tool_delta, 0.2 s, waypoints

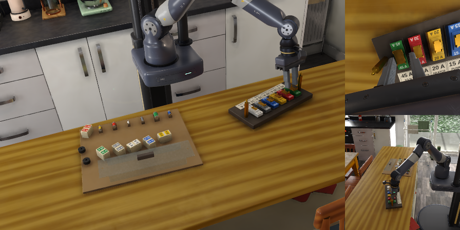R 396 755 1204, 10 98 -16, -84 0 -54, 30. Base. Camera 823, -5 58 81, 100 9 0

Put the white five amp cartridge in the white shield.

R492531475498499512500 B500500500
